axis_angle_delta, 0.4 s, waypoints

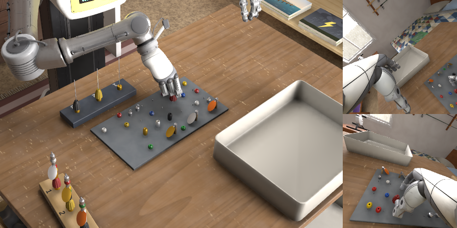R 634 -26 46, 6 27 -96, 99 -13 3, 17, tips 16 27 122, 18 75 123, 7 47 80, -10 44 71. L 678 136 323, 0 0 -100, -100 0 0, 104, tips 9 10 133, 25 -112 135, 6 -113 135, -11 -113 131. Camera 1686 -809 1203, -58 43 -69, 56 83 5

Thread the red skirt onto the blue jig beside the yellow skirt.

right position: 0.1 0.2 -2.8; gripper: 1.7; thumb: 0.0 0.0 0.0; index: 0.0 0.0 0.0; middle: 0.0 0.0 0.0; ring: 0.0 0.0 0.0
left position: 0.0 0.0 0.0; rotation: 0.04 -0.95 0.31 0.1
